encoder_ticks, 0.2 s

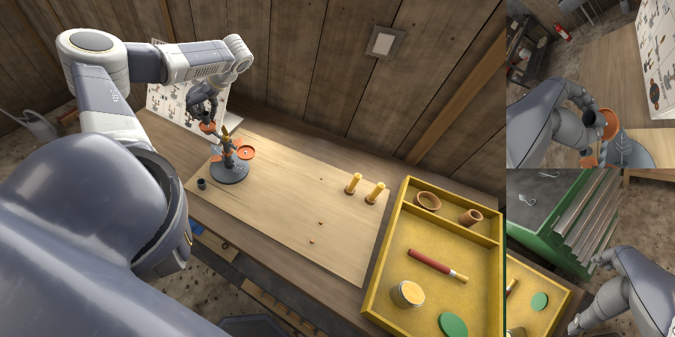R joints 83 5 -8 131 36 -110 35, 288 -405 205, 51 47 -72, 33 -88 -34, 96, tips 15 -12 123, 21 106 124, 4 106 125, -13 107 122, -28 104 102. L joints 63 96 -107 67 73 -99 127, 441 558 207, 1 0 -100, 56 -83 0, 23, tips 16 -27 124, 24 -64 125, 7 -65 125, -10 -42 56, -22 -42 51. Torso joints 654. Base. Head 41 51. Camera 90 51 689, 47 41 -78, 66 -75 0
2991,2109,1956,3536,2459,794,2449,96,15,-12,123,21,106,124,4,106,125,-13,107,122,-28,104,102,2765,3137,828,2814,2875,927,3496,23,16,-27,124,24,-64,125,7,-65,125,-10,-42,56,-22,-42,51,654,0,0,2048,2515,2634

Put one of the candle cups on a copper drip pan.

2991,2109,1956,3536,2459,794,2449,96,15,-12,123,21,106,124,4,106,125,-13,107,122,-28,104,102,2765,3134,827,2815,2873,928,3497,8,16,-40,121,23,-58,124,6,-59,123,-10,-41,57,-22,-42,51,654,0,0,2048,2514,2634
